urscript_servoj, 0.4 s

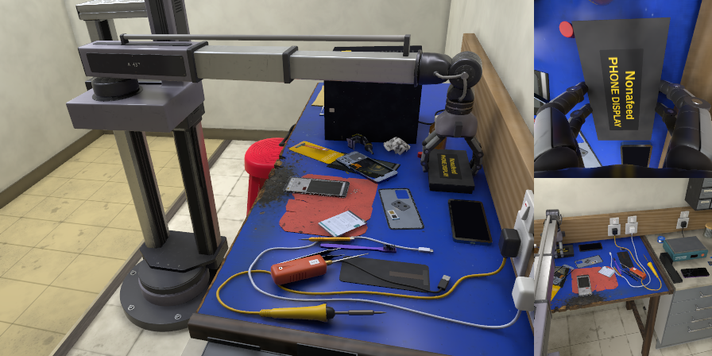R joints -83 255 288 0 -91 -7, 174 1011 785, 0 -1 -100, 0 100 -1, 93, tips 18 -55 148, 18 55 147, -18 55 146, -18 -55 147. Torso joints 700. Camera 1207 865 1343, -82 -27 -50, -27 96 -8
servoj([-1.4491, 0.255, 0.288, -0.0011, -1.5864, -0.1180])
rq_move(66)
set_thumb([0.018, -0.055, 0.148])
set_index([0.018, 0.055, 0.147])
set_middle([-0.018, 0.055, 0.146])
set_ring([-0.018, -0.055, 0.147])
set_torso([0.700])

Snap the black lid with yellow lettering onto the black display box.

servoj([-1.4491, 0.255, 0.288, -0.0010, -1.5874, -0.1180])
rq_move(96)
set_thumb([0.018, -0.031, 0.147])
set_index([0.018, 0.012, 0.141])
set_middle([-0.018, 0.012, 0.141])
set_ring([-0.018, -0.011, 0.141])
set_torso([0.704])
